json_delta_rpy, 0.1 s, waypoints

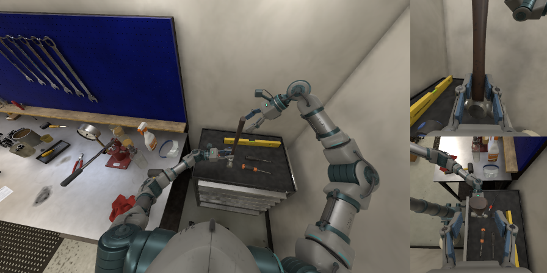R 531 -117 502, -4 62 -78, 100 4 -1, 67. L 525 -80 236, 8 -98 19, -100 -8 0, 27. Base. Head 8 50. Camera 66 10 943, 63 9 -77, 15 -99 0

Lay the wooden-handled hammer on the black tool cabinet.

{"right": {"position": {"x": -26.9, "y": -32.1, "z": 5.8}, "rotation": {"roll": -1.5, "pitch": 1.4, "yaw": -11.4}, "grip": 0.62}, "left": {"position": {"x": -4.2, "y": 42.3, "z": -4.6}, "rotation": {"roll": 0.0, "pitch": -0.2, "yaw": -0.4}, "grip": 0.00}, "base": {"forward": 0.9, "left": -0.1, "turn_left": 0.0}, "head": {"pan": -0.7, "tilt": 0.1}}
